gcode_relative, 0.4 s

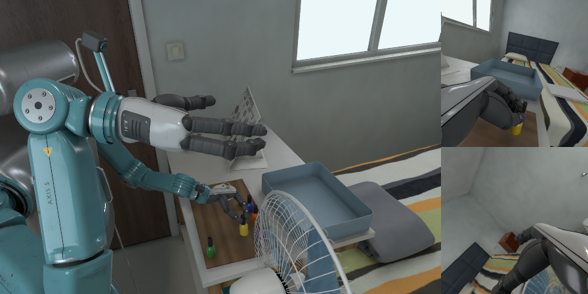R 521 -299 641, 86 48 -18, 48 -87 -6, 96, tips 15 -12 123, 21 106 124, 4 106 125. L 564 79 107, 55 -58 -60, -73 -68 0, 9, tips 15 -32 124, 24 -56 125, 7 -58 126. Base. Camera 507 -663 805, 0 87 -50, 100 -3 -5

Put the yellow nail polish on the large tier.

T2 G91 G1 X-20.5 Y80.2 Z43.4 A-0.1 B0.1 C7.8 S0.0
T2 M100 (thumb) 0.2 -2.4 -1.0
T2 M100 (middle) -0.5 0.5 -1.2
